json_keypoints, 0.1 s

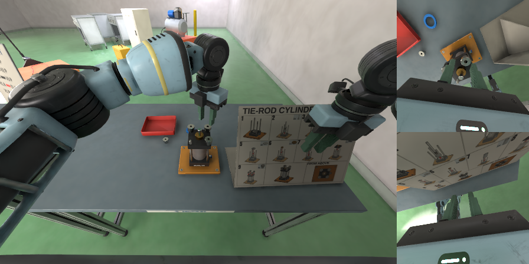R 417 -310 220, 0 1 -100, -7 -100 -1, 26. L 555 -27 205, 1 0 -100, -66 -75 0, 36. Base. Head 0 45. Camera 191 0 503, 71 0 -71, 0 -100 0
{"right": {"points": [416.2, -310.7, 339.8, 418.1, -287.0, 220.0, 415.1, -332.5, 219.6]}, "left": {"points": [554.4, -26.7, 324.7, 536.8, -48.1, 204.7, 573.4, -6.1, 204.8]}, "base": [0.0, 0.0, 0.000], "head": [0.005, 0.786]}

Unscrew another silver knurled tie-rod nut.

{"right": {"points": [416.3, -310.7, 339.7, 418.2, -286.9, 219.9, 415.2, -332.5, 219.5]}, "left": {"points": [549.5, -32.7, 305.7, 530.2, -52.6, 185.7, 570.0, -13.6, 185.8]}, "base": [0.1, -0.1, 0.000]}
